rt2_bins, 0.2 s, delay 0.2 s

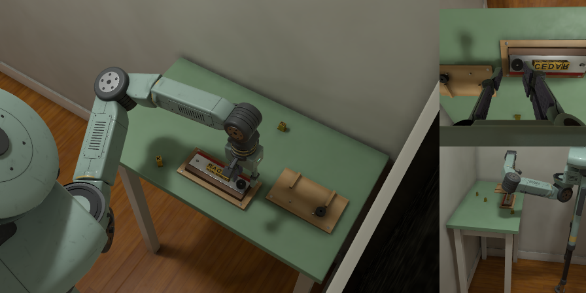R 622 -150 83, 4 -3 -100, -16 99 -3, 40. Base. Camera 104 -564 1195, 40 39 -83, 68 -73 -2

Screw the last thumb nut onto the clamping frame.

0 139 105 129 94 120 200 169 128 128 128
